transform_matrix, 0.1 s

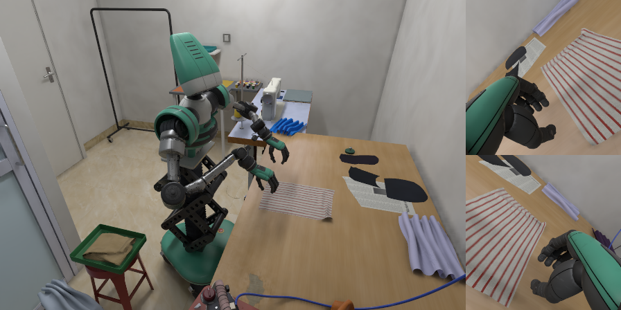R 447 -146 926, 15 2 -99, 98 11 15, 31, tips 15 24 124, 21 70 125, 4 70 125, -13 71 122, -28 73 109. L 445 110 921, 14 -2 -99, -99 10 -14, 31, tips 15 -24 124, 21 -70 126, 4 -70 126, -13 -71 121, -28 -73 109. Base. Camera 658 -1200 1731, -29 81 -51, 94 33 -1
right matrix: -0.112 0.982 0.153 0.447 0.994 0.110 0.022 -0.146 0.005 0.155 -0.988 0.926; gripper: 0.031; thumb: 0.015 0.024 0.124; index: 0.021 0.070 0.125; middle: 0.004 0.070 0.125; ring: -0.013 0.071 0.122; little: -0.028 0.073 0.109
left matrix: -0.101 -0.985 0.139 0.445 -0.995 0.100 -0.020 0.110 0.006 -0.140 -0.990 0.921; gripper: 0.031; thumb: 0.015 -0.024 0.124; index: 0.021 -0.070 0.126; middle: 0.004 -0.070 0.126; ring: -0.013 -0.071 0.121; little: -0.028 -0.073 0.109
base: 0.000 0.000 0.000

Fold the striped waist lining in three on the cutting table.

right matrix: -0.121 0.982 0.145 0.447 0.993 0.119 0.021 -0.146 0.003 0.146 -0.989 0.920; gripper: 0.029; thumb: 0.015 0.025 0.124; index: 0.021 0.069 0.125; middle: 0.004 0.069 0.125; ring: -0.013 0.070 0.122
left matrix: -0.110 -0.985 0.130 0.445 -0.994 0.108 -0.023 0.108 0.009 -0.132 -0.991 0.916; gripper: 0.030; thumb: 0.015 -0.025 0.124; index: 0.021 -0.069 0.126; middle: 0.004 -0.069 0.126; ring: -0.013 -0.070 0.121; little: -0.027 -0.073 0.109
